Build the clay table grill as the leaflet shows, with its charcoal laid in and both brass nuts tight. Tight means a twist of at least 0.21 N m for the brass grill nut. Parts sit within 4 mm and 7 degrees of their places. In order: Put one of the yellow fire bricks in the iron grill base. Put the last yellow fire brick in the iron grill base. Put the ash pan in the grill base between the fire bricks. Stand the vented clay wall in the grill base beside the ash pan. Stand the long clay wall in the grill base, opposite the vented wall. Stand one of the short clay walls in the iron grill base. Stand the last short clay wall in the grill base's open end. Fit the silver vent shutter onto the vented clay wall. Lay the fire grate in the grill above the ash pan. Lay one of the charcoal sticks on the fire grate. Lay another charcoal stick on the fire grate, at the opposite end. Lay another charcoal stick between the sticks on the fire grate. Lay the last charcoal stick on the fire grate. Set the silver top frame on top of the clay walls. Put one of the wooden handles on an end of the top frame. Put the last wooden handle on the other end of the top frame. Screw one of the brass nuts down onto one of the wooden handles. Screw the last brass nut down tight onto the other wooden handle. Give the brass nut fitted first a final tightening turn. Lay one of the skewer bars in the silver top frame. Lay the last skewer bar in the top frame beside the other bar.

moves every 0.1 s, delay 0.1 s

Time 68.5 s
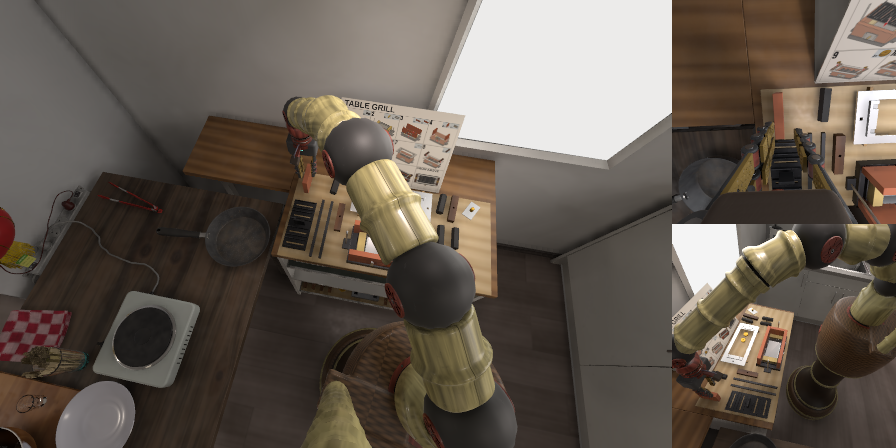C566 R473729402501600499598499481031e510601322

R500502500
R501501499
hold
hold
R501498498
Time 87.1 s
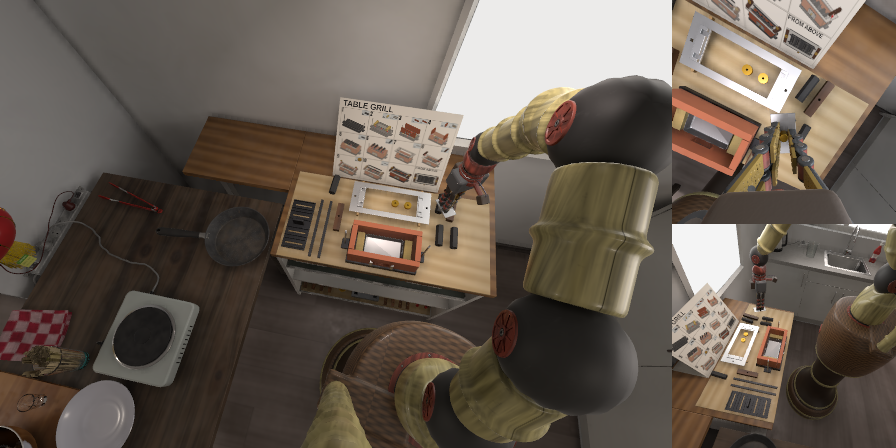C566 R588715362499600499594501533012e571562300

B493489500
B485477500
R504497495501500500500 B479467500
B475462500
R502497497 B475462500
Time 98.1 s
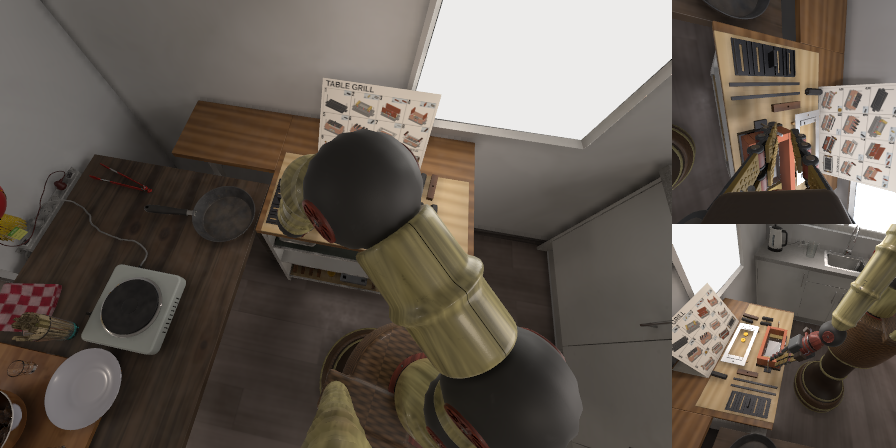C566 R482711362509585551517448584021e508560286

R483495512487499503500
R485495512488500503500
R485497512488500502500
R485498512488500502500
R484498512488499503500
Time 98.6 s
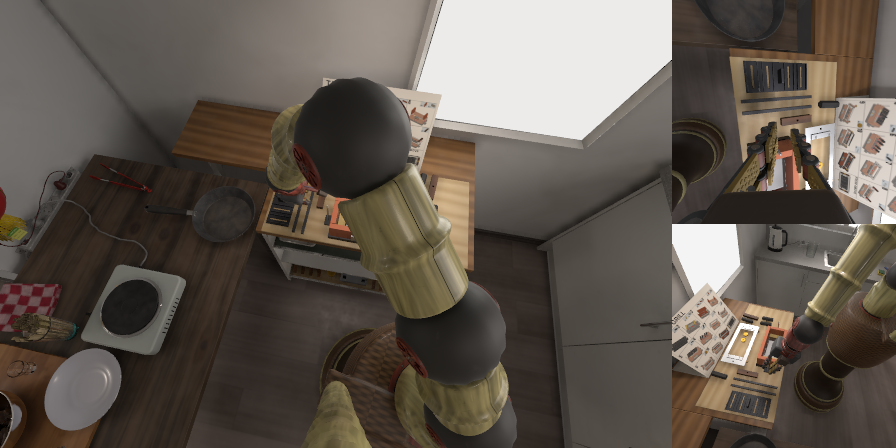C566 R474710368506595530518469593021e506559296

R483497512487499503500
R483498512486499503500
R480499512484499503500
R482501510486499503500
R487502508490500502500
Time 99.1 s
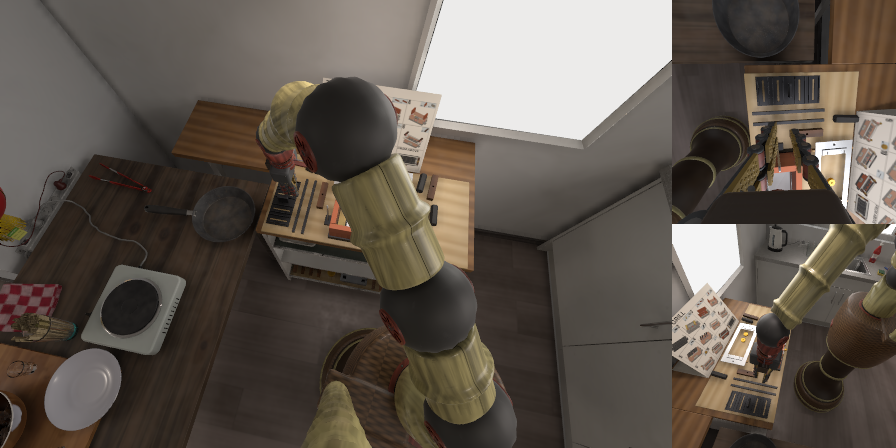C566 R464710374501600505518495598021e504568306

R494503503494500501500
R498502499
R501501498
R501500498
hold
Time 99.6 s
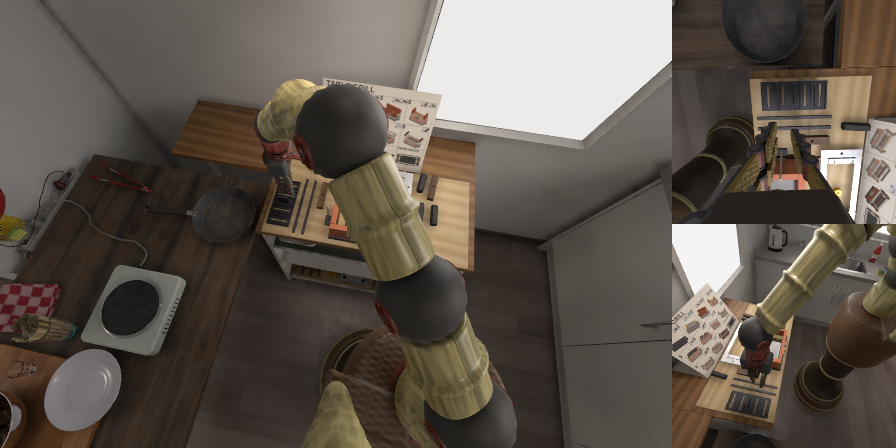C566 R462712375501600499518500598021e504572309

hold
hold
hold
hold
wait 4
B501502500
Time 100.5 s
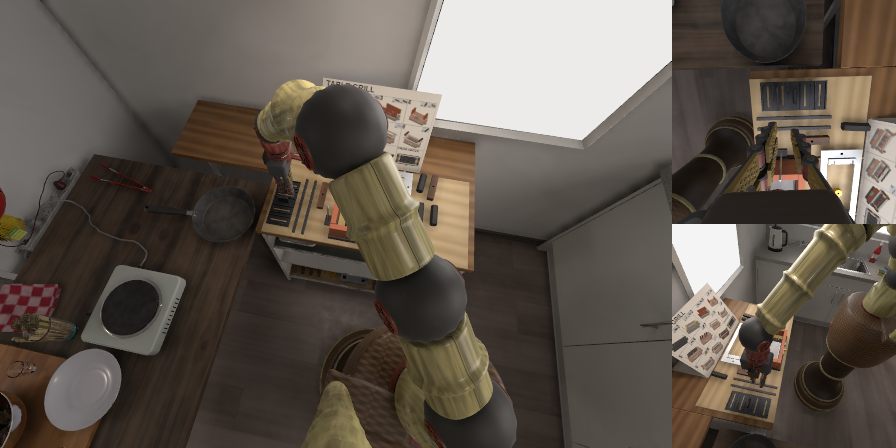C566 R462712375501600500518500598021e504572309

B504511500
R501498499 B510525500
B514535500
B514536500
B510527500
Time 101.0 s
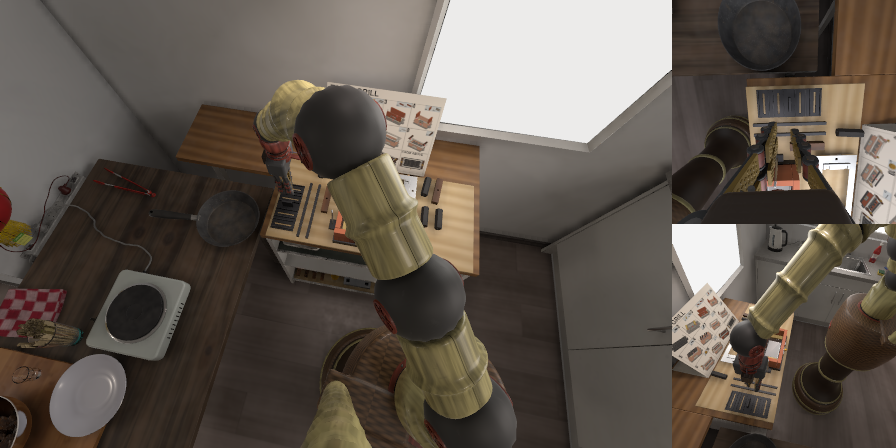C566 R461713376501600499518500598021e503573309

hold
hold
hold
hold
hold
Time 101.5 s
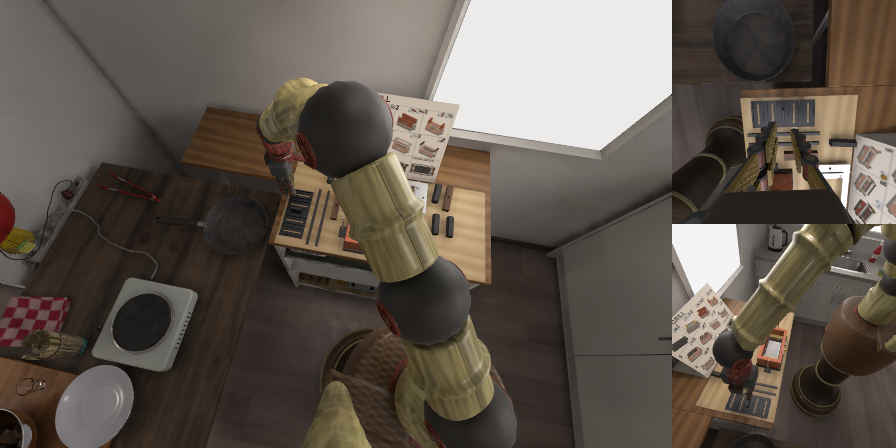C566 R463710375500600500518500598021e503571309

hold
R498501501500500500500
R501496498
hold
hold
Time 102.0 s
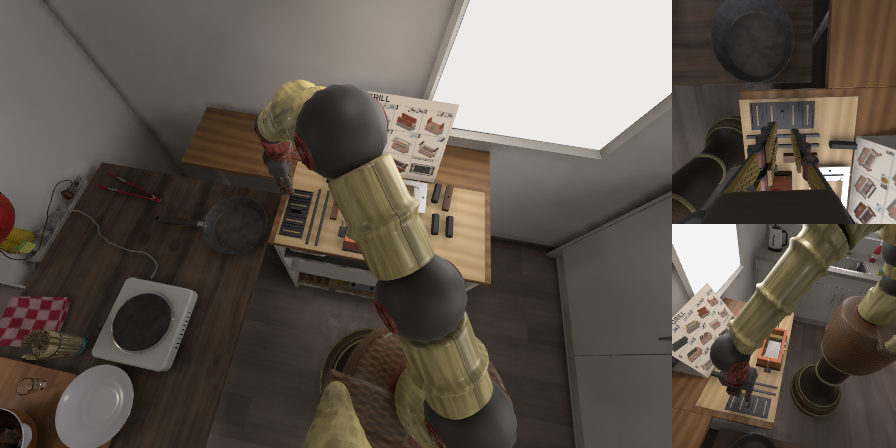C566 R463712375501600500518500598021e505571308

R501505498
R500514499
R501528498
R501537498
R503542496
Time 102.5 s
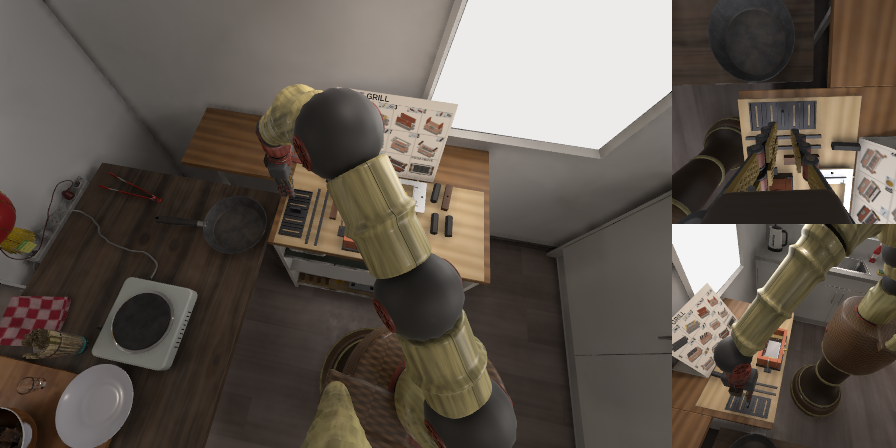C566 R462720375501600499518500598021e502578312

R502537497
R502528497501501501500
R502520497
R501511498
R501505499
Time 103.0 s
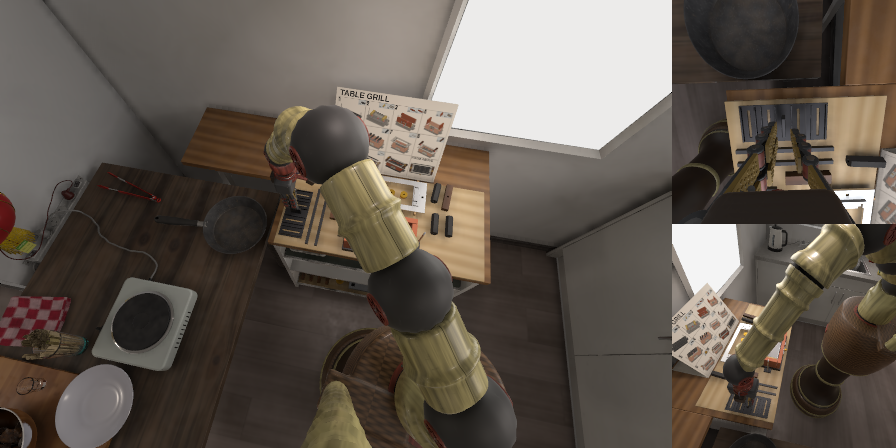C566 R463737374500600500519500598021e500588316

R500501499
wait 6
R500498499
hold
hold
R501498499
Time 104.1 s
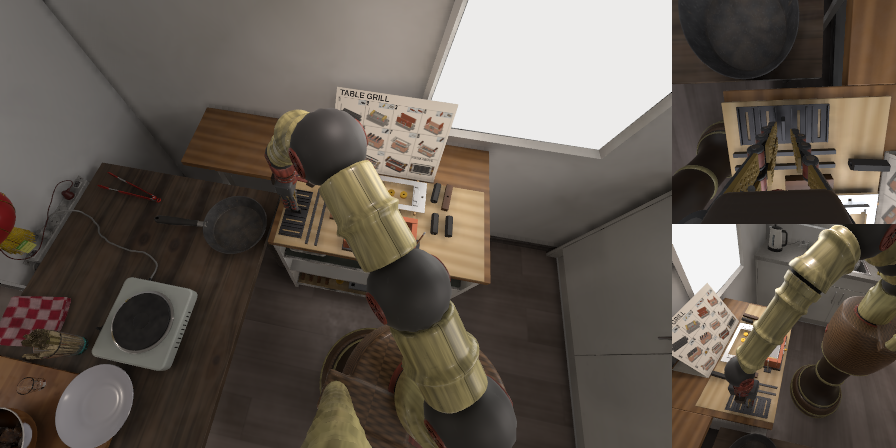C566 R463738375500600500519500598021e499588316

R501499499
R502505498
R502512497
R502519497
R501521498500500500500
R501517498
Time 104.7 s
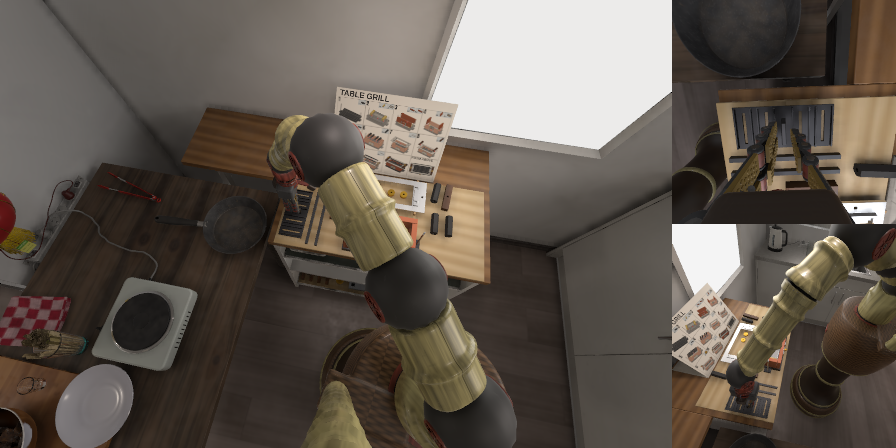C566 R463745374500600499519501598021e498594318

R501510499500500500479
R501503499
hold
hold
hold
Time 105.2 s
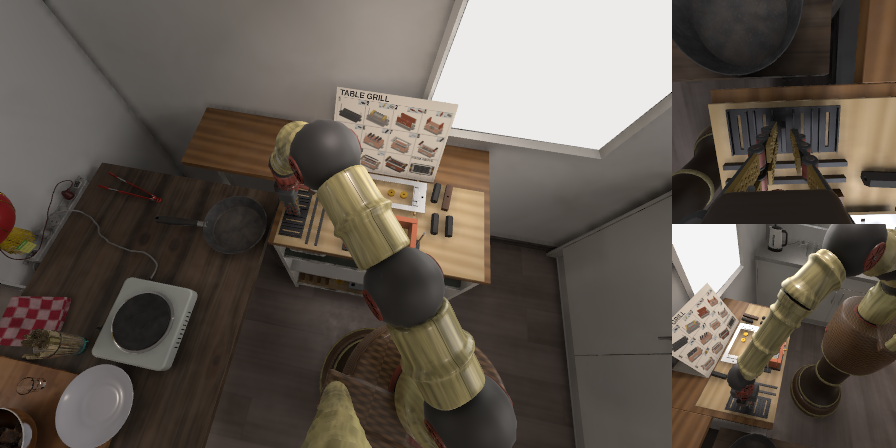C566 R463749374500600499519501598010e498597319

hold
hold
hold
R501497499
R501491499
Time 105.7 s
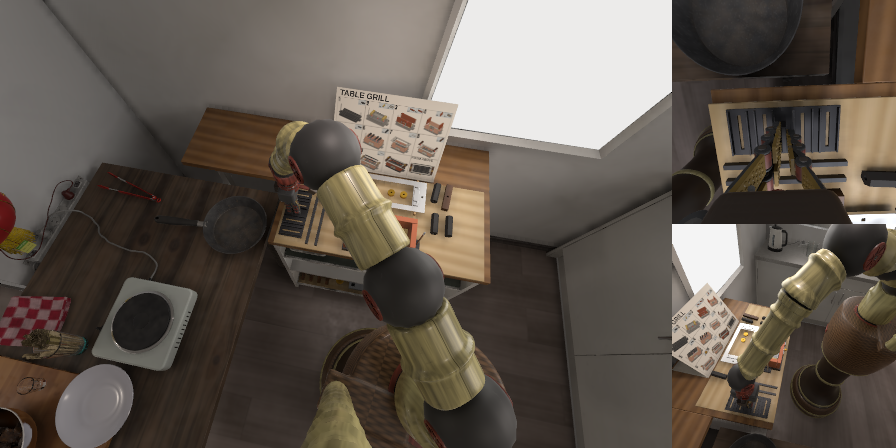C566 R463749374500600499519501598008e498597319

R502482498500499500500
R506464497501496500500
R513450495501493500500
R522443492500488500500
R530445489499483500500
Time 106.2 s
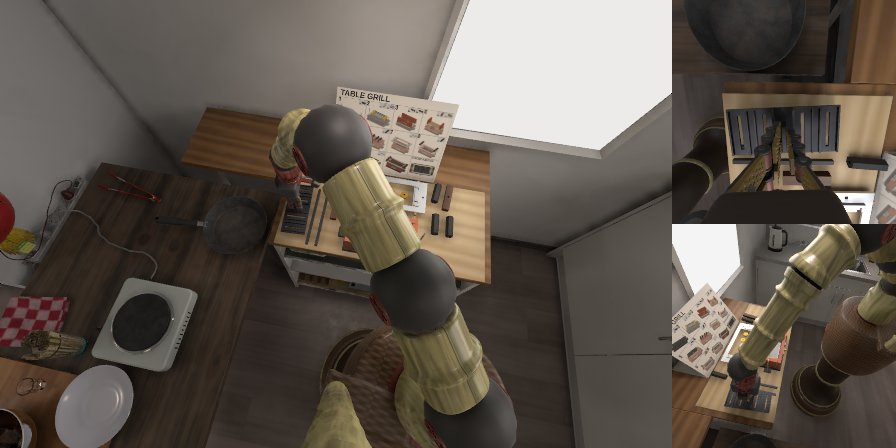C566 R470730372500600500505500600008e504581314

R535451488500480500500
R537458487500478500500
R540465486499477499500
R541468486499475499500
R543472485500475499500
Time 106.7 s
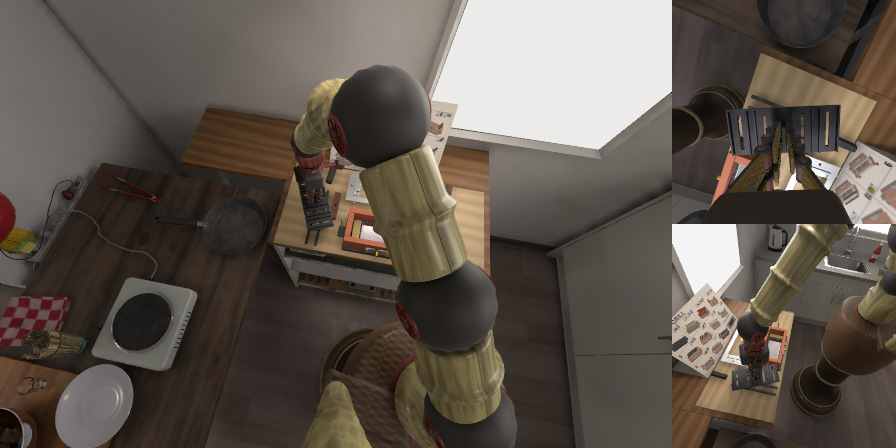C566 R487713366500600499469501595008e517562306

R544475485500474500500
R546479483500474499500
R546482484500474499500
R546487484500473499500
R546491484500473500500
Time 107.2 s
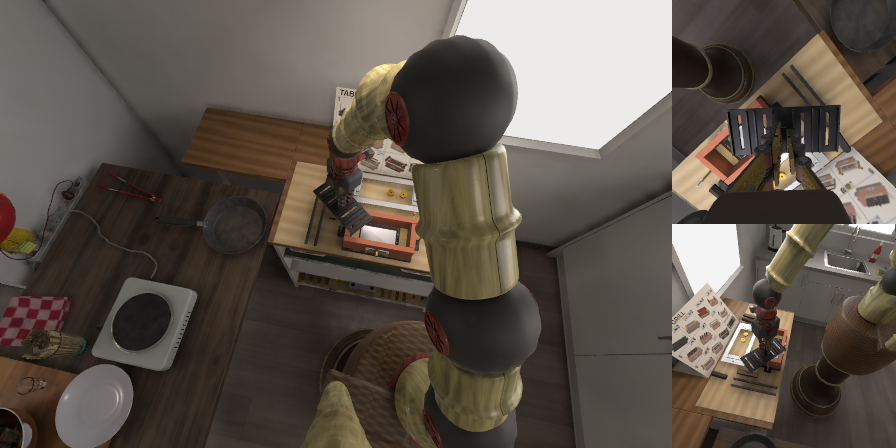C566 R512704358500600499425500566008e530551299

R547498483500473499500
R546503484500474499500
R543512484499475499500
R539520485500477499500
R531528488500482499500
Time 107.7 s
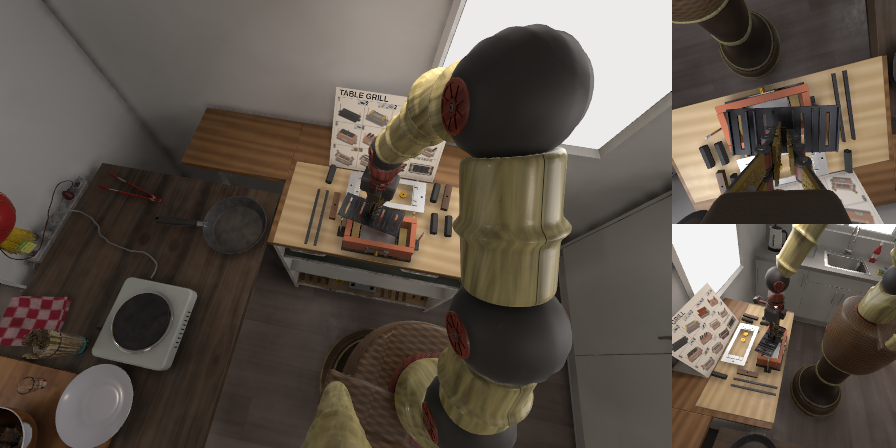C566 R532710352500600499405500531008e540550300

R522531492500488500500
R512529494500493500500
R506523497
R502513498500499499500
R501505498
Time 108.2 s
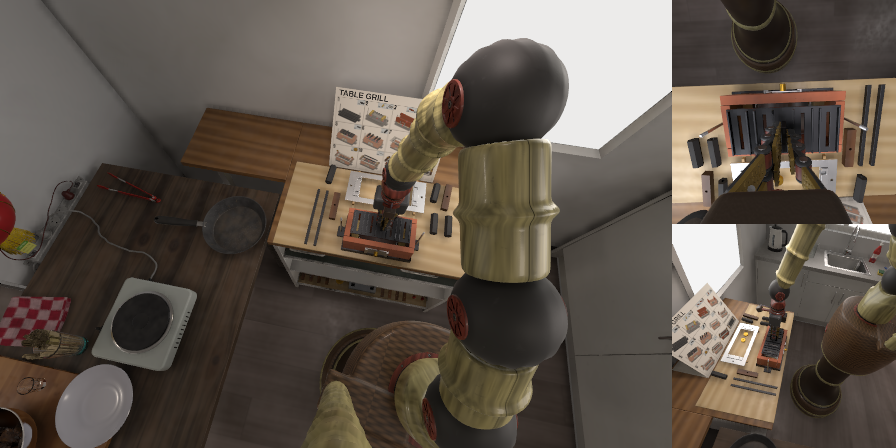C566 R538725349500600499402500518008e543559308

R500500498
hold
hold
Re500502508
hold
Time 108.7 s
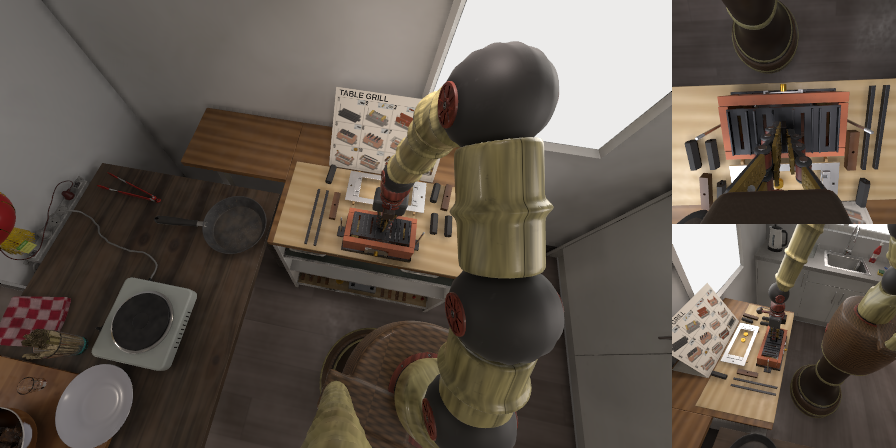C566 R538726350500600499402501518008e543560310

hold
hold
hold
hold
R501497498
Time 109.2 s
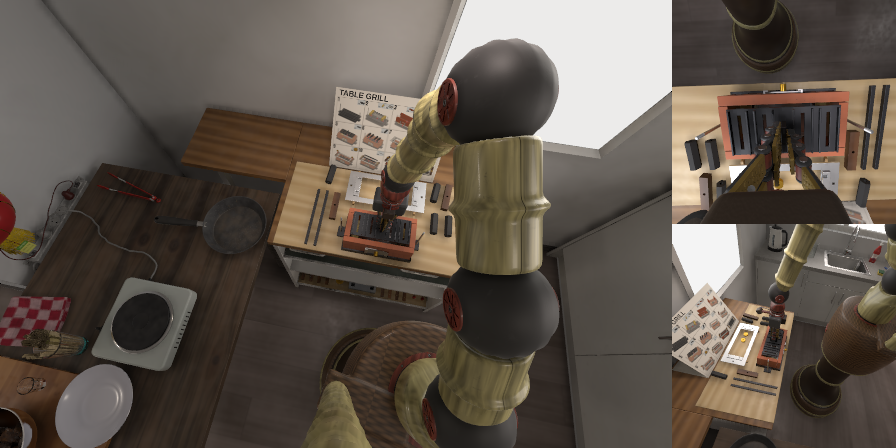C566 R538726349500600499402501518008e543560310

R501497498
hold
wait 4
R500497498
R500498497
R500498497500501500500
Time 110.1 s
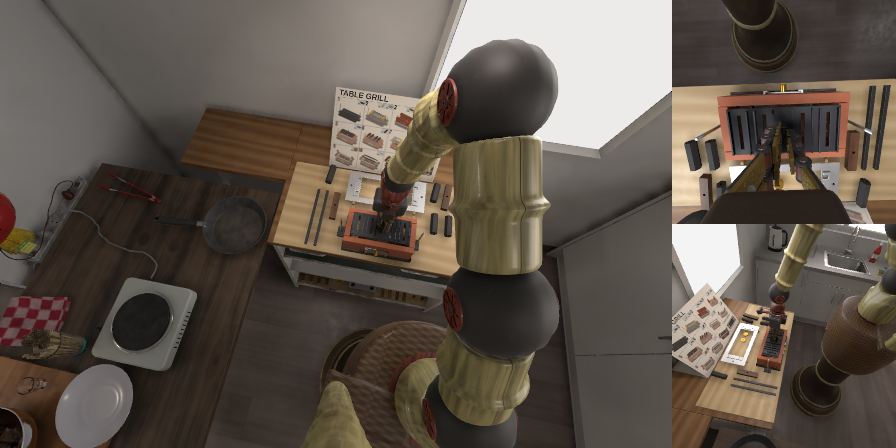C566 R538726349500600499402501518008e543560310

R500499498
R500500499
R501503498
R501507499
R501513499
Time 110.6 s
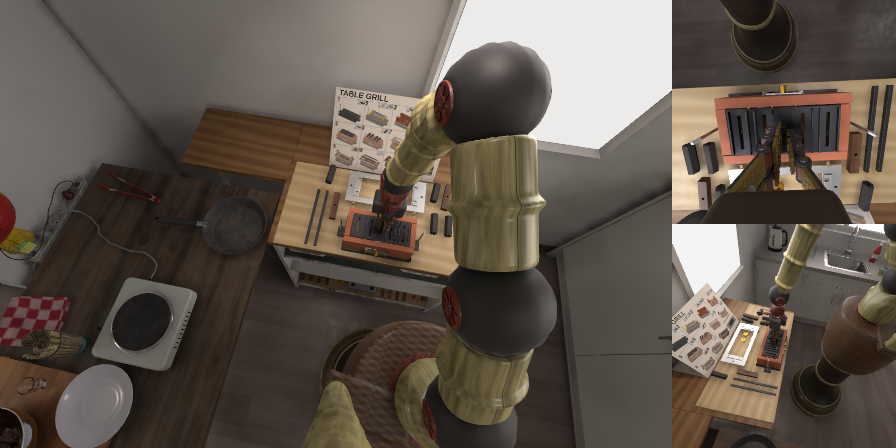C566 R538730349500600498402501519008e542562312

R500516499
R500517498
R501513498
R501507498
R501500499
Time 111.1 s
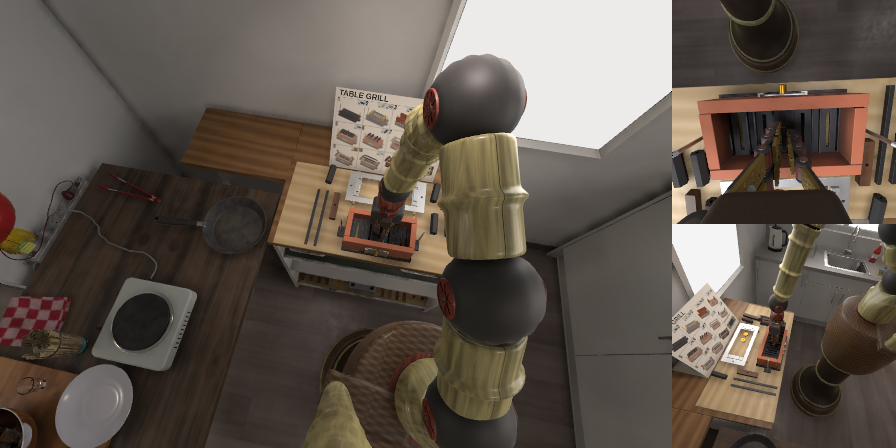C566 R538739348500600498402501519008e542570317

hold
hold
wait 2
R500496500
hold
hold
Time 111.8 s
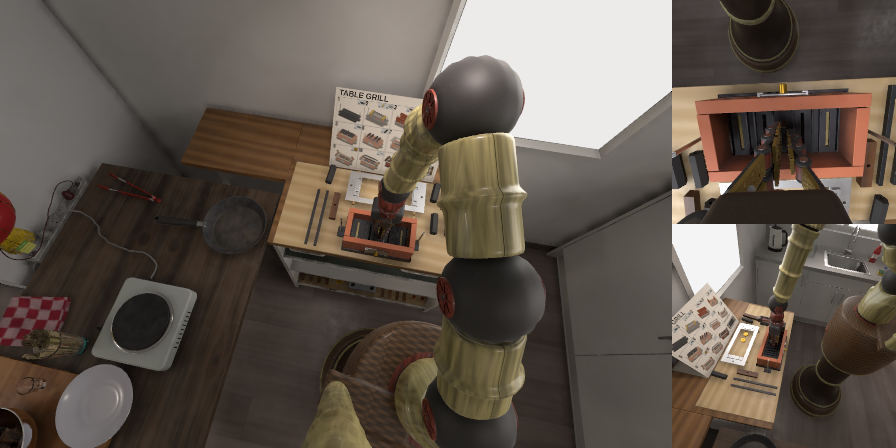C566 R538739349500600498402501519008e542570317

hold
R501499498500500500510
R501499499500500500508
hold
hold
hold
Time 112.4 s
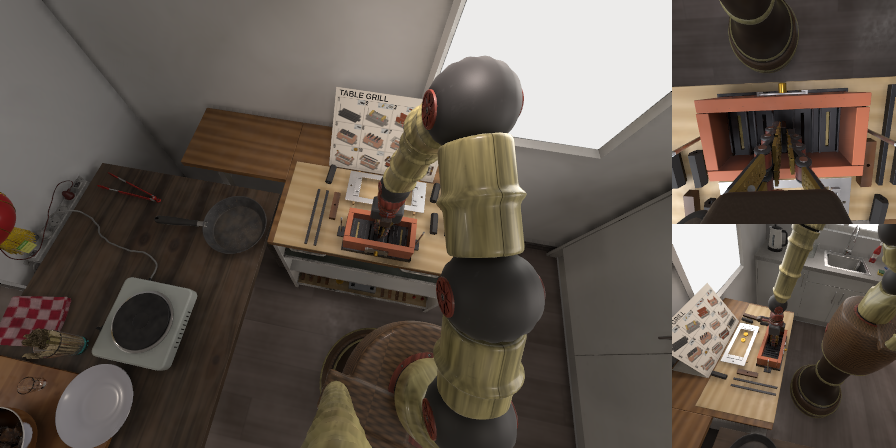C566 R538739350500600498402501519008e542570318

hold
R500497498
R500491498
R500483499500500500526
R497473503
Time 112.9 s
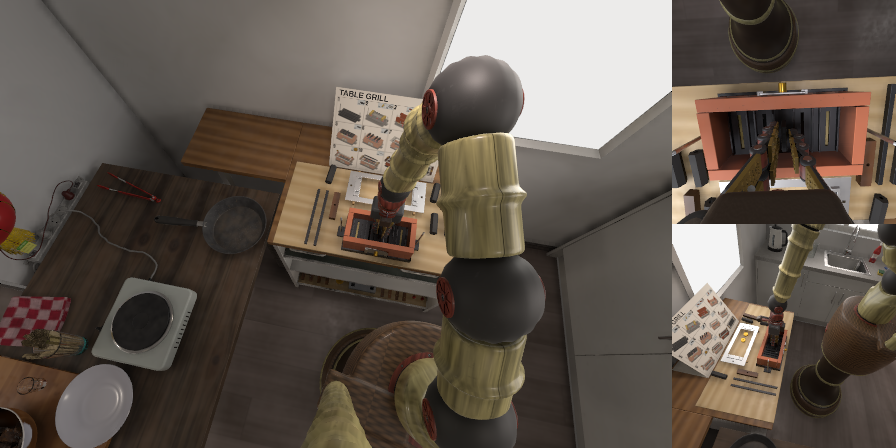C566 R538737349500600498402501519016e542568316

R493467510
R486469522
R479476533500501500500
R471487545500502500500
R466496552
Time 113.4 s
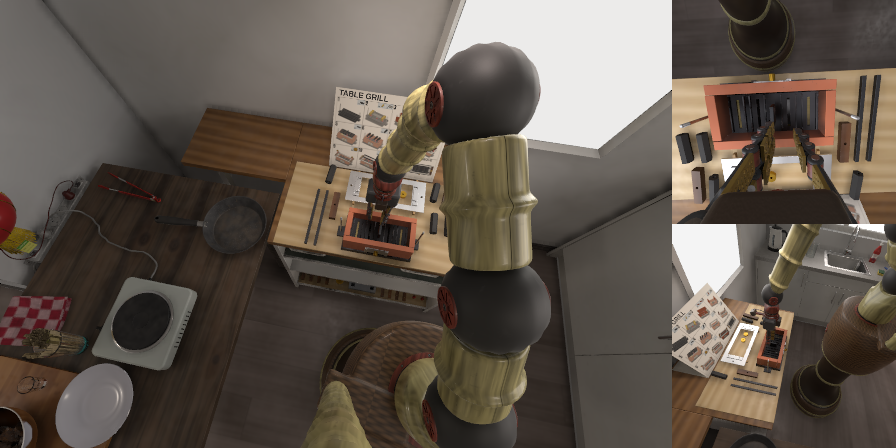C566 R530724361501600499402501520039e537563313

R465504555500502500500
R465508555501502501500
R466512553
R466514552502502501500
R467517551
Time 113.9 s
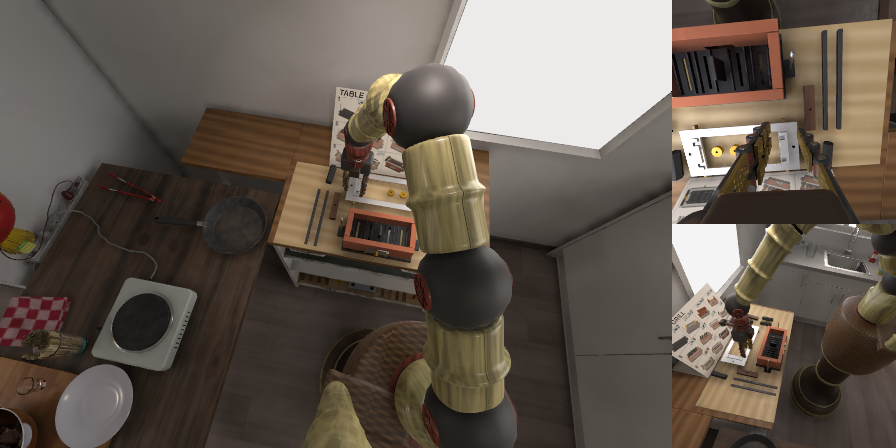C566 R512728389501600498403501523042e528581324

R467519550502502501500
R472520544
R477518536
R484515526502501501500
R489511516
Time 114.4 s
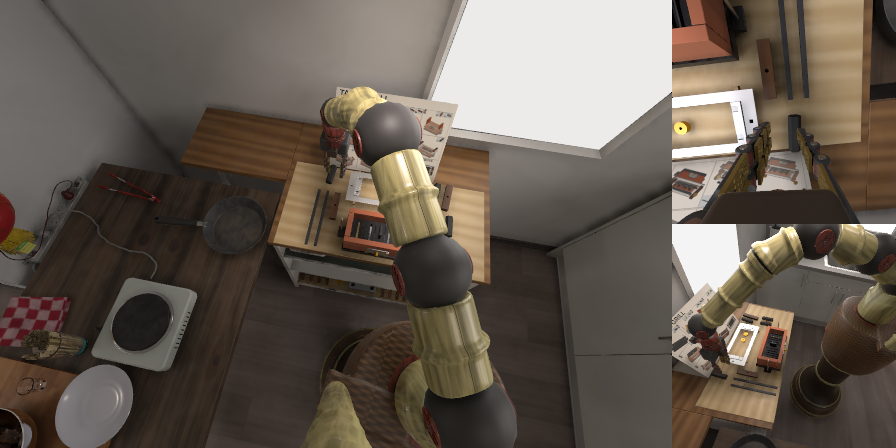C566 R497739413501600498403501526042e521606332

R495507507
R499504502
R501503499
hold
hold
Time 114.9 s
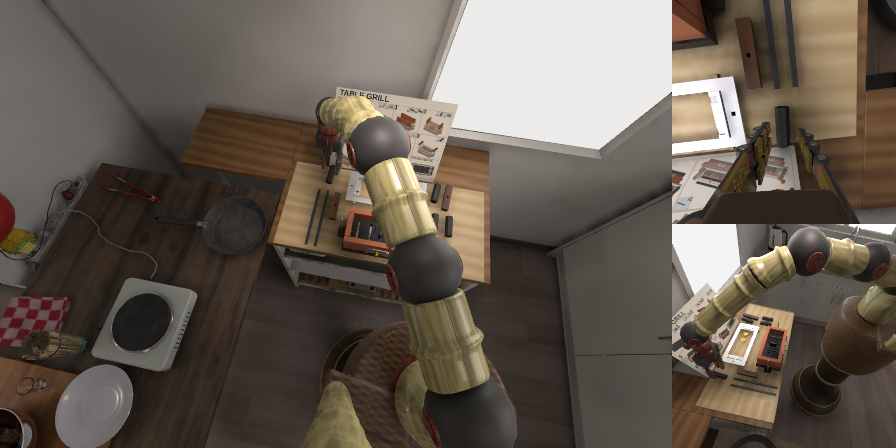C566 R495742415500600499404501526042e521611333

hold
hold
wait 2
R501497497
hold
hold
